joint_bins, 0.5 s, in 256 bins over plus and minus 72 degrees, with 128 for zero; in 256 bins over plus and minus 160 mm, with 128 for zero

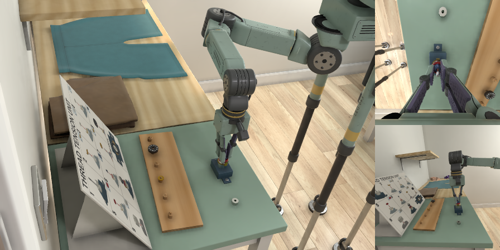R joints 22 98 -84 110 -81 93 -9, 614 259 77, 0 0 -100, 99 13 0, 13. Torso joints 609. Camera 969 1082 885, -21 -75 -63, -98 20 9

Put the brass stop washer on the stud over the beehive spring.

128 128 128 128 128 128 128 54 128
